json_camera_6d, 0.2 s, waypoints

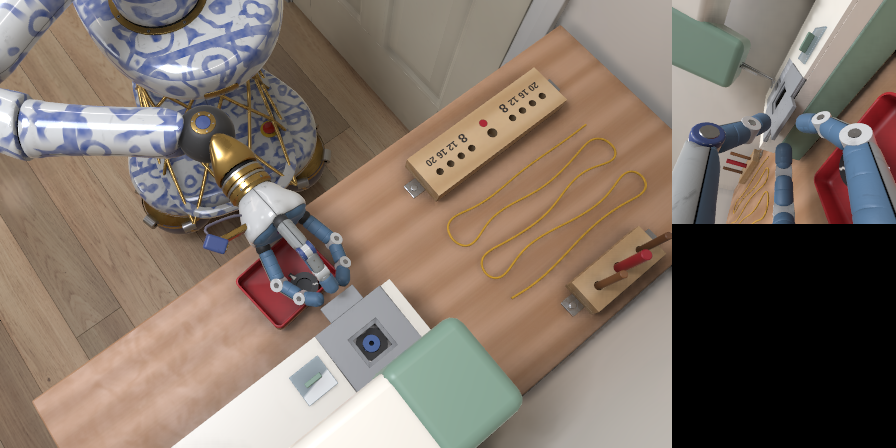R -11 75 684, 63 76 -15, -5 23 97, 29, tips 0 -23 147, 19 11 146, -19 11 147. Base. Camera 747, 0 -31 -95
{"arm": {"position": [-0.011, 0.075, 0.684], "rotation": [-0.776, 0.604, -0.182, -0.047, 0.232, 0.971], "gripper": 0.029, "thumb": [0.000, -0.023, 0.147], "index": [0.019, 0.011, 0.146], "middle": [-0.019, 0.011, 0.147]}, "base": [0.000, 0.000, 0.000]}

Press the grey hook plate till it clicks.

{"arm": {"position": [-0.013, 0.071, 0.677], "rotation": [-0.783, 0.597, -0.178, -0.107, 0.153, 0.982], "gripper": 0.048, "thumb": [0.000, -0.032, 0.147], "index": [0.028, 0.016, 0.146], "middle": [-0.027, 0.016, 0.146]}, "base": [0.000, 0.000, 0.000]}
